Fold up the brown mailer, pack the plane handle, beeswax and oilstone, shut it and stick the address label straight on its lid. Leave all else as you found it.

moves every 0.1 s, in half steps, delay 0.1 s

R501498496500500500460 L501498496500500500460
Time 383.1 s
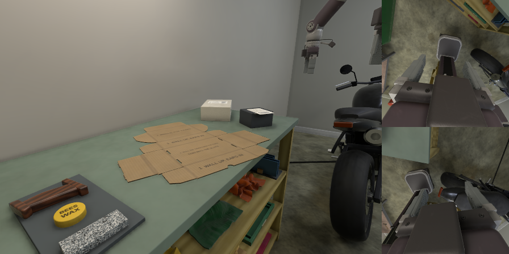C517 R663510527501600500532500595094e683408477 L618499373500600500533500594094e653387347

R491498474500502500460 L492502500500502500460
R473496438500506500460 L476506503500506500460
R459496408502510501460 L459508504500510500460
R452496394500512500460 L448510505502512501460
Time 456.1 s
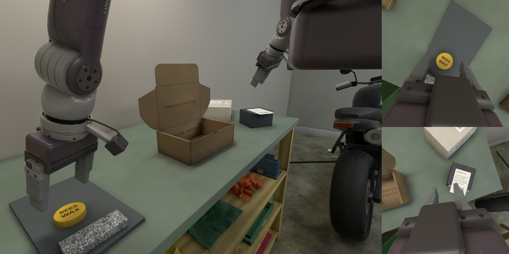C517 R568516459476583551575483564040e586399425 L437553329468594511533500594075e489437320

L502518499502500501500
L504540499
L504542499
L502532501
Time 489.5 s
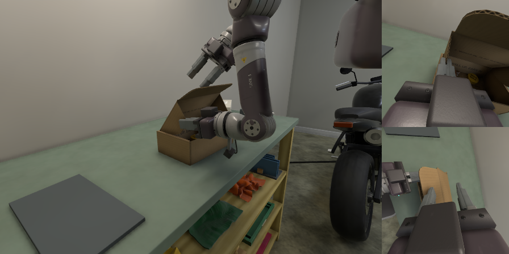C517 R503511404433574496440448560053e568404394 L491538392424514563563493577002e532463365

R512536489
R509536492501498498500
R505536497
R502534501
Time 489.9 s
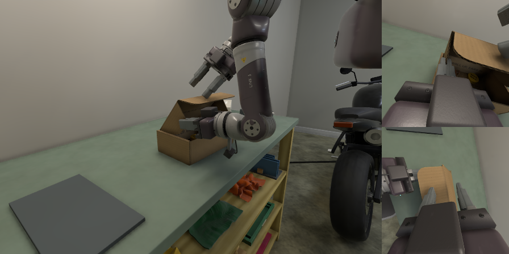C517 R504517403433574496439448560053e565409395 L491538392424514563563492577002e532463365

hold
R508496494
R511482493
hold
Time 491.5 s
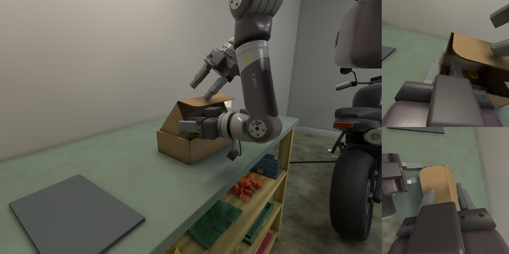C517 R504517402433574495439449560054e565409394 L495538385427513567568504573030e532464364

L475506465466526538500
L466510467463528541500
L467508469463530541470
L471508472463530539500
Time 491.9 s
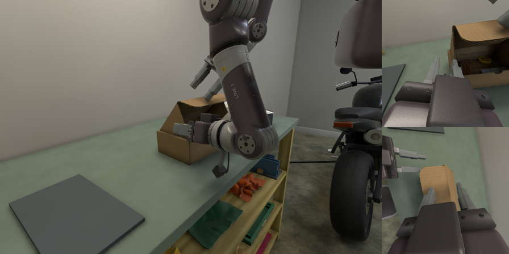C517 R505517402434575495438449560054e565409395 L488540380437513577575538555029e512467351

L477508485463528541500
L486506504463528541500
L492504519463530541500
L494504525463530539500
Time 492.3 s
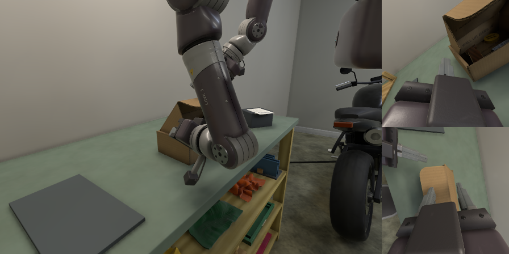C517 R505517402434575496438449560054e565409395 L485541380450518585567571524000e501464340

L498504529463528539500
L500504529463528539500
L500506529461528539500
L498506527463528539500
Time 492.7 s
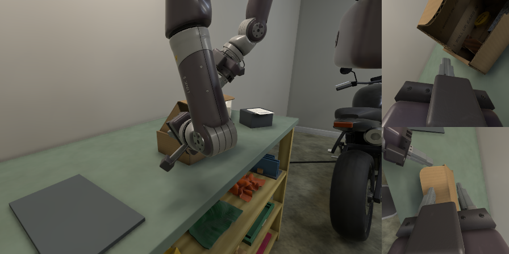C517 R505517402434575496438449560054e565409394 L484543386461529587544589490000e499458340

L498504527464526537500
L497504524466524536500
L499508518475520528500
L502516509488510513500
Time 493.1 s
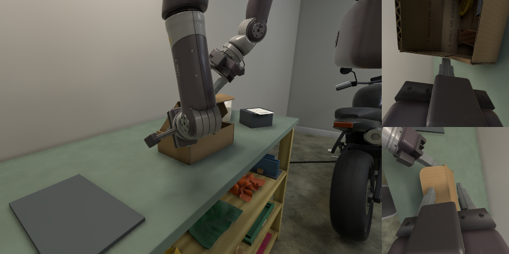C517 R505517402433575496439449560054e565409394 L483545391468541586516591463000e500452342

L502518501
L502514499
L501510498
hold
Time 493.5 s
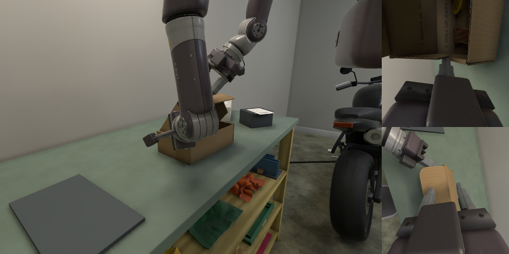C517 R505517402433574496439448560054e565409395 L483547392468541586514591462000e500455343

hold
R501512502503500503500
R501526502507500506500
R503536503510500509500
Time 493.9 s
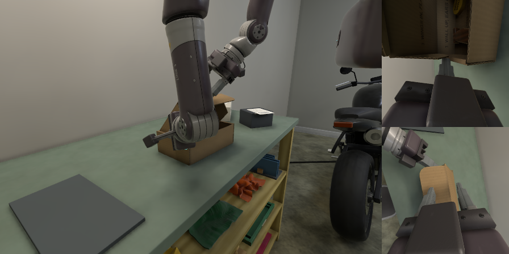C517 R505520402432573497440446559054e564412395 L483547392469540586514592462000e500455342

R504540501511500512500
R501542502514500515500e474550503
R499540504518500516500
R496536507517502513500
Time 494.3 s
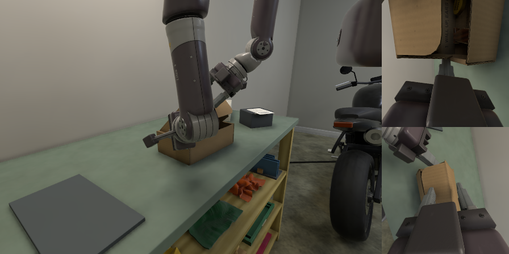C517 R505528402425566503446435553054e560422395 L483547392469540586514592462000e500455342

R495530509513502512500
R495520511510500509500
R493512510508500507500
hold
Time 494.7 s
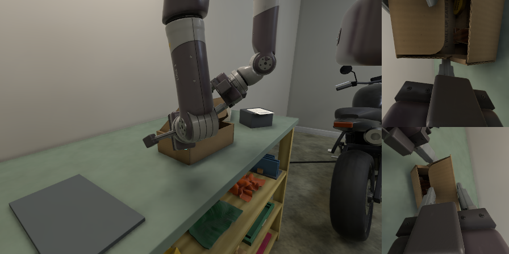C517 R504532403420560508450428548055e558429396 L483547392468540586514592462000e500455343

hold
hold
R498516501499500502491
R498532499499500502486
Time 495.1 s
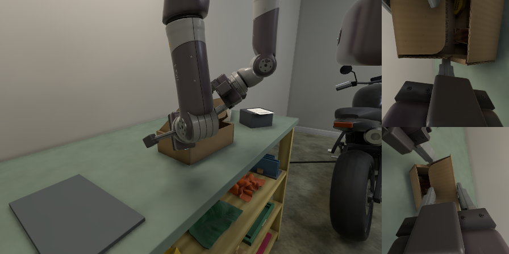C517 R504534403420559508451427548049e557431396 L483547392468540586514592462000e500455343

R501540496
R510540488501502498511
R521526477499502498500 L502508499
R530514469495500494520
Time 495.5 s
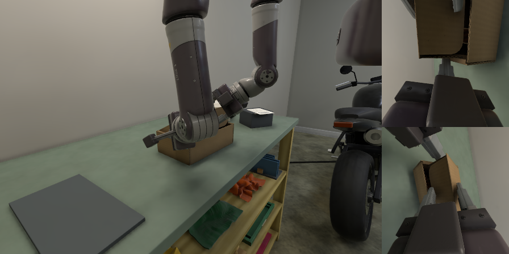C517 R507541400420560509451427548054e555437394 L483547392468540586514592462000e500455342

R530516469489498488500
R524522476486500485500
R520530483487500488500
R511530491490500491500
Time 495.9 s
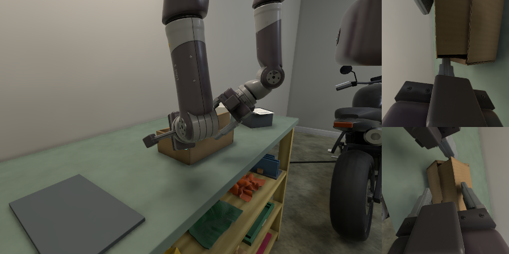C517 R511545395425566503445436554075e555438393 L483547392469540586514592462000e500455343

R506532495492500491500
R502532499493500494500
R502530501
R502526501499500498500
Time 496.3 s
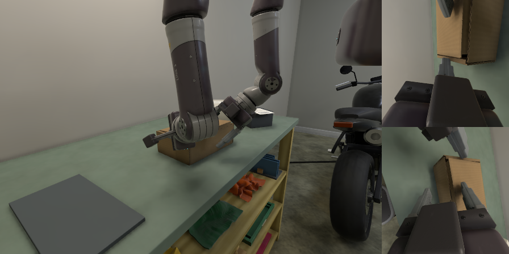C517 R512552395428569500443441557074e554443394 L483547392468540586514592462000e500455343

R502518499
R500510500
hold
hold
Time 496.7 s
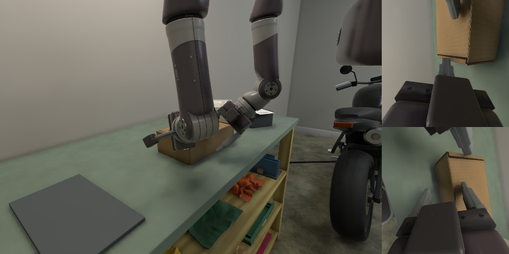C517 R512554395428569501443440556075e554445394 L483547392468540586514592462000e500455343

R524478505504506499463 L488482498
R550456515509514498500 L478462498
R578460534518526501500 L482464497
R602480549527536502500
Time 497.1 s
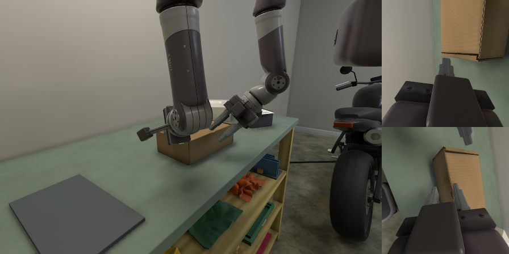C517 R521549399429569513449437558038e556440393 L479542391469542585515591461000e498449341

R615488562530540503500 L502494499
R615490564532540503500
R615492570532542503500
R614492574535544502500
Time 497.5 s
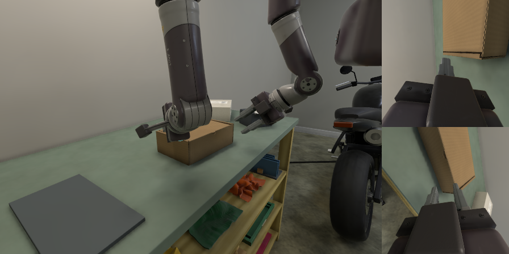C517 R545547412436561547466423555038e560447393 L480542391468542585515591461000e498449341

R609494581535546502500
R603498587534544504500
R597500594534544504500
R595502601535546502500
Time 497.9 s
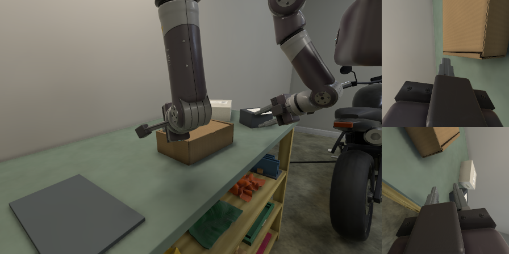C517 R569547433458543580486410541038e566459400 L480542391468542585515591461000e498449341

R590504602535546502500
R588504597535544502500
R581502587530540503500
R567502570525534501500
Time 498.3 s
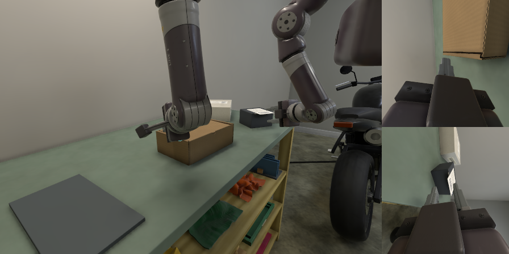C517 R586548453484522596497402522038e577470413 L480542392468542585515591461000e498449341

R540500539515520500500
hold
R504496501
hold
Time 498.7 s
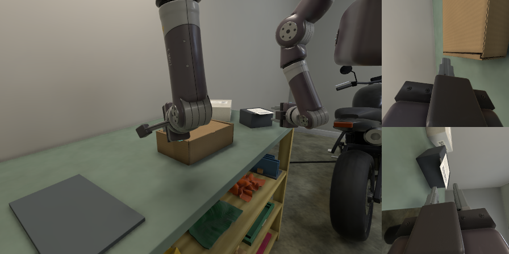C517 R589548456489518598498402518038e580473416 L480542391468542585515591461000e498449341

hold
hold
hold
R500500500 L500498500
R499500502
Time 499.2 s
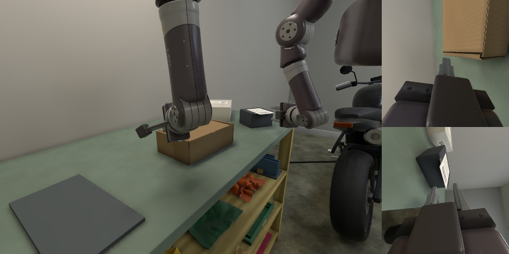C517 R589548456490518598498402518038e580473416 L480542392468542585515591461000e498449341

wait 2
R501498498
hold
R493502508502504501500
R479510527502510501500
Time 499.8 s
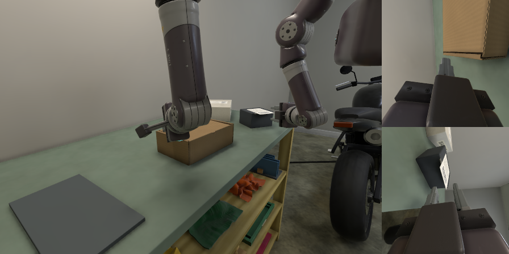C517 R589548457490518598498402517038e580473415 L479542392468542585515591461000e498449341

R473512540499512502500
R478508539499510502500 L500500500
R485504535
R492502535
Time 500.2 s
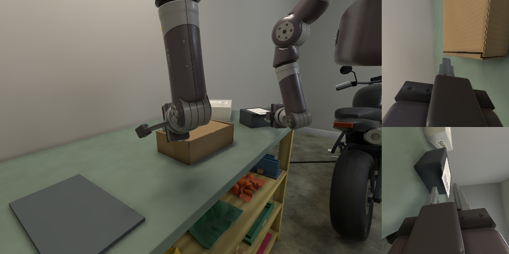C517 R583551466497516599500401516038e577473416 L479542392468542585515591461000e498449341

R496500528500500500462
R498498512
hold
hold
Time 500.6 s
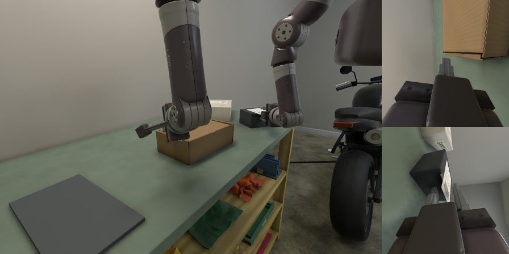C517 R583551470497516599500401516038e578473418 L479542392468542585515591461000e498449341

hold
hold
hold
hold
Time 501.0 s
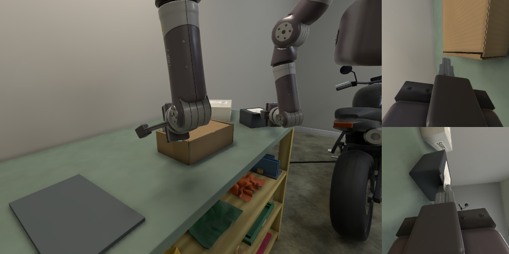C517 R582551470497516599500401516005e578473418 L479542392468542585515591461000e498449341

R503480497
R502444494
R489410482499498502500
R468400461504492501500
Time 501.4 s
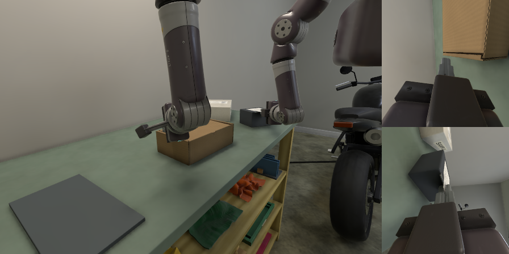C517 R582541469496518598500402518007e576463418 L479542393468542585515591461000e498449341

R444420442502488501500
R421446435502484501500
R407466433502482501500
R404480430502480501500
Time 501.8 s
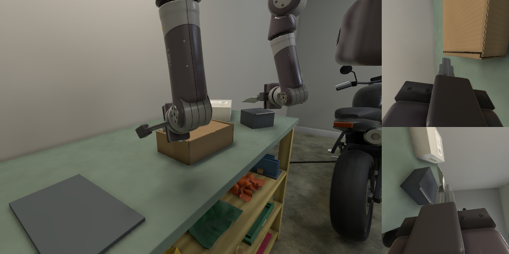C517 R569529457487518598498402518004e565450404 L479542391468541585515591461000e498449341

R403488425502478501500
R405494421502478501500
R405498419500478500500
R405500421500478500500
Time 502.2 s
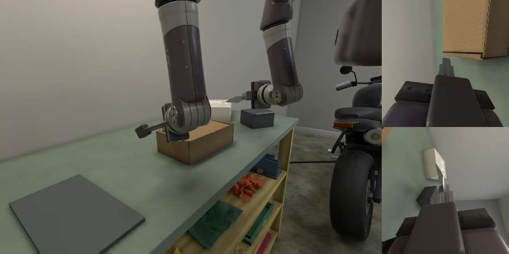C517 R548527442472516595496401516004e556449386 L479542392468542585515591461000e498449341

R404504423500478500500
R404510423500478500500
R405518421498478499500
R408528424498478499500
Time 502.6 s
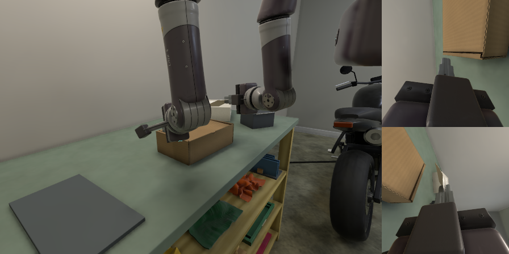C517 R527528425458516589493401515004e552450371 L479542392468542585515591461000e498449341

R414532431500480500500
R428530441500482500500
R452522458498486499500
R479512479
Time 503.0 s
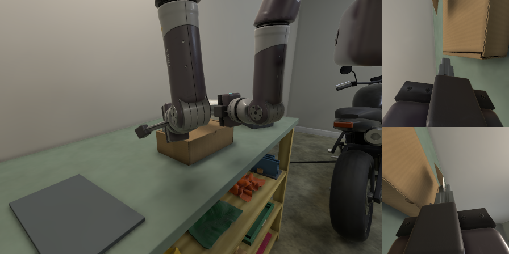C517 R510534412447516583491401514004e550457363 L479542392468542585515591461000e498449341

hold
hold
hold
hold
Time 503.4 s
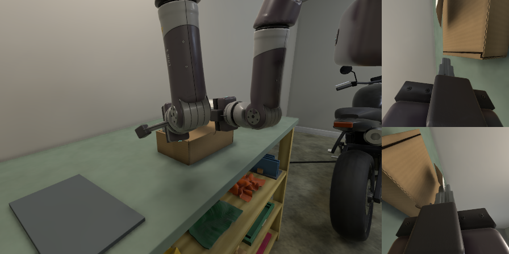C517 R508535410445517582491401514004e550457362 L479542392468542585515591461000e498449341

hold
R504498501
hold
hold
hold
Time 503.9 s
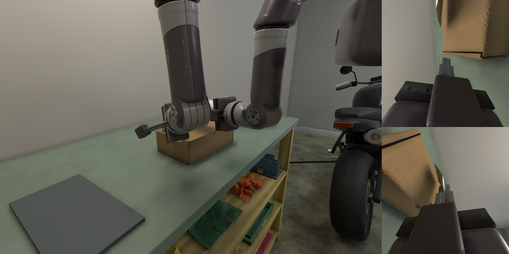C517 R508535410445517582491401514004e550457363 L479542392468542585515591461000e498449341

R504514501500504500500 L514494531484512497500
R504530501500508500500 L525488562468524495500
R503532503500508500500 L533486579460532494500
R503526503500506500500 L535486584456536493500
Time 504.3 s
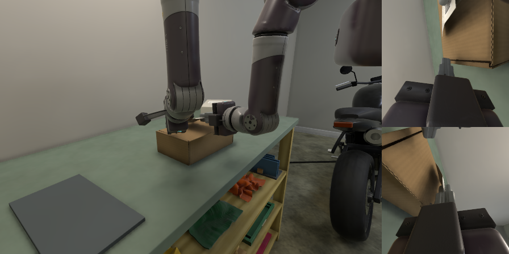C517 R508540411449517585491401514004e550463362 L483541402482558580510582443000e502439348

R502518501 L537486586454536493500
R502514499 L537492584458532494500
R502512499 L539512579471520498500
R502510499 L540530568487510500500
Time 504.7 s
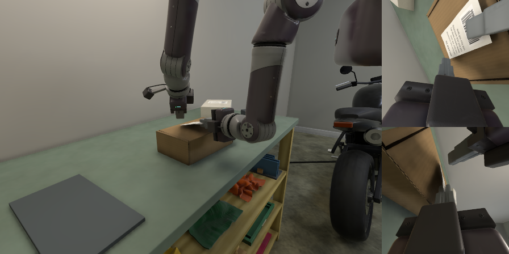C517 R508544411450517585491401514004e551467362 L490541421501578562498562422000e510433360

R502504499 L532532545
R502500499 L520528523
L508524507
L504522499
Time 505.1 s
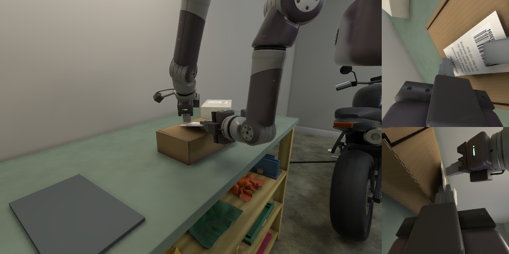C517 R509545411450517585491401514004e551468362 L495548428502579561497561421000e513440364

R500498500500502500500 L503514497
hold
R502500499
hold
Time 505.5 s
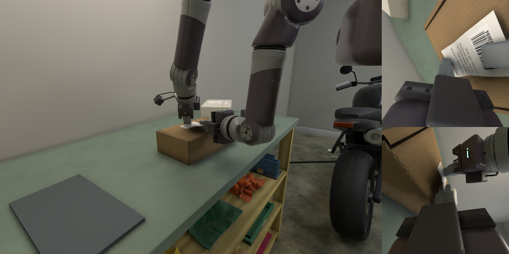C517 R508545411451517586492401515004e551468362 L495548428502579562497562421000e512442364

R502498499500500500510
hold
hold
hold
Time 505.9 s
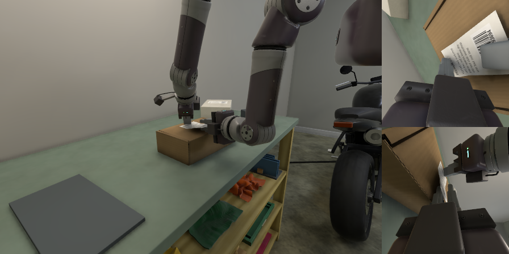C517 R509545411451517586491401515014e551468362 L495548428502579562497562421000e512442364

R505498497500498500500
R523494480
R540490464500492500500
R540492470499472498500
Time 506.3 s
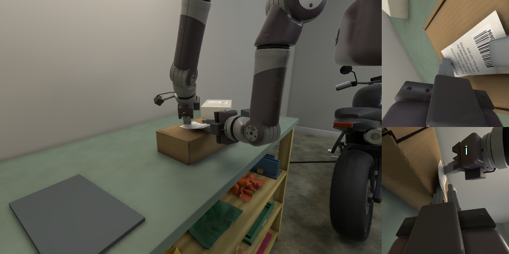C517 R513544407449517584491401514014e552466358 L495548428502579562497562421000e512442364

R536496486499452496500
R531500493497442495500
R532504491495438494486
R535508488495436494500
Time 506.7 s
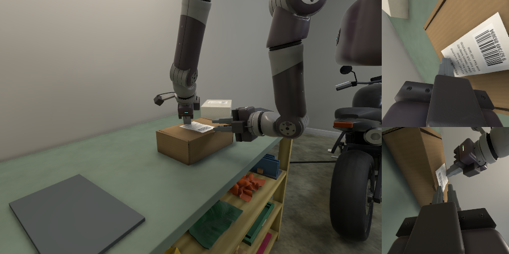C517 R519544404421521557482402511014e555464370 L495548428502579562497562421000e512442364

R535516488497440497500
R523538494498462499500
R508556502498482499500 L506508495
R491542510 L518508480496500499500
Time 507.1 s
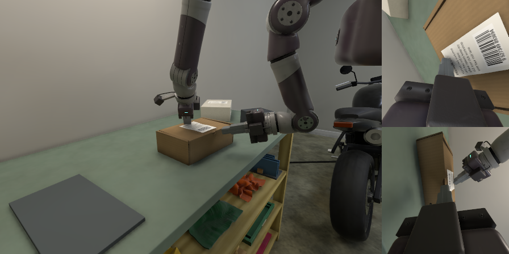C517 R524552403408524532478403507000e560472389 L495548428502579562497562421000e512441364

R485518514 L536508465494500498500
R491502510500500500500 L547510456492498500500
R494500507 L550510452490500499500
L549510454490500497500
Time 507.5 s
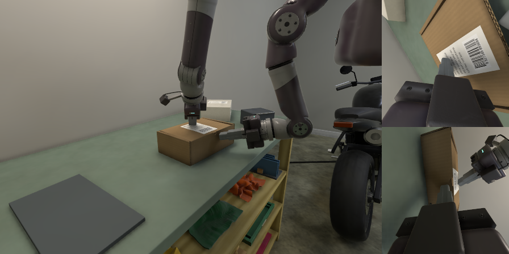C517 R522554404408524532477403507000e561474391 L503548420500581558497558419000e516437363

L549508456490500497500
L549508454489502497500
L544508457490502497500
L530506469
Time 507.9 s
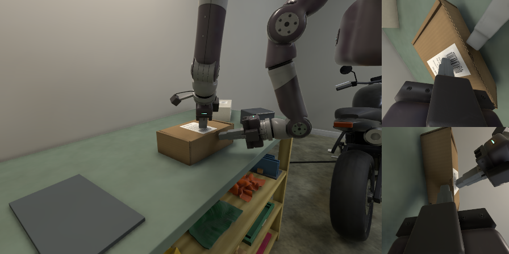C517 R522554405408524532477403507000e561473391 L510548413500584555496555416000e520434362

hold
hold
L506504493
R504496501500500500520 L505500491496500499540
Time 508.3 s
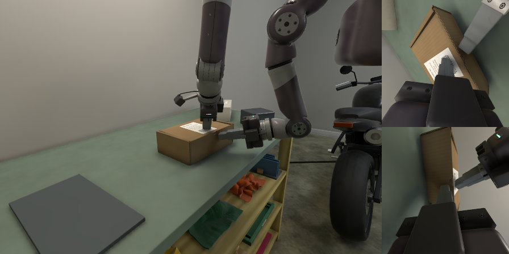C517 R522554405408524532477403507000e561473391 L512548412501584554497554416000e521433362

R524476505 L494472477498500499540
R545452511 L477442460499500498540
R553434526 L454434438501500498540
R549424544502500501540 L436438420500500500540
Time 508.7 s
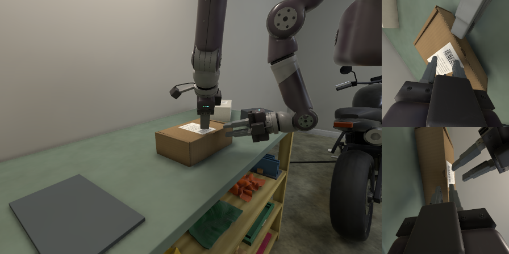C517 R529546408408524532477403508020e564466398 L506539404502585553497553416070e517424356

R545422559502500501540 L430442414498500499524
R544422568500500500540 L430442414
R541424571499500502534 L439448423
R540428570 L451456435
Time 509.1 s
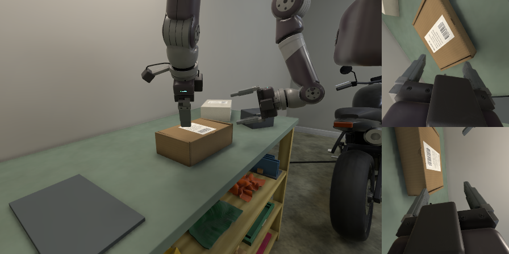C517 R538530421408525532477403508094e578450418 L492527387502585553497553415094e507412342

R535438563e568434558 L472474460e486482471
R529448550
R516470530 L499498496
R505488510
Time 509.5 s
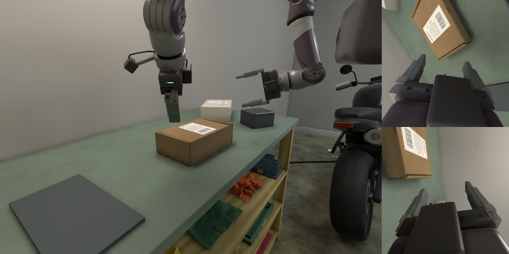C517 R544519432408524532477403508094e590439427 L488524383502585553497553415094e505410338

hold
hold
hold
hold
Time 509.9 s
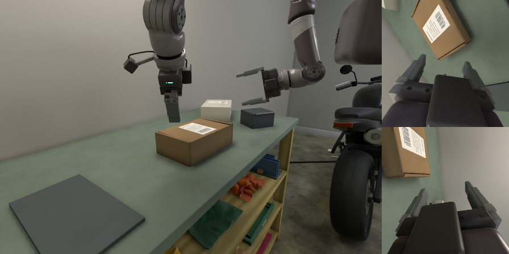C517 R544519432408524532478403508094e591438427 L488524382502585553497553415094e505409338

hold
R501498498
hold
hold
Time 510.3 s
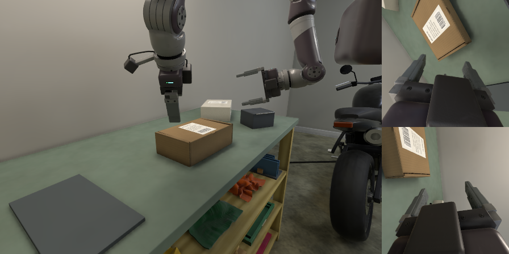C517 R544519432408524532478403508094e590438427 L488524382502585553497553415094e505409338

hold
hold
hold
hold
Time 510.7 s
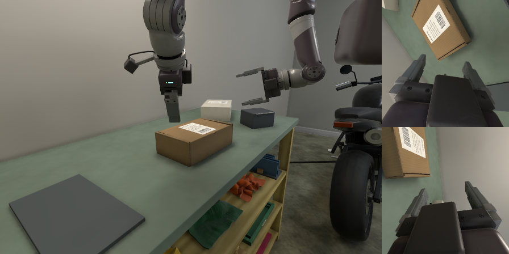C517 R544519432408524532478403508094e590438427 L488524382502585553497553415094e505409338

done
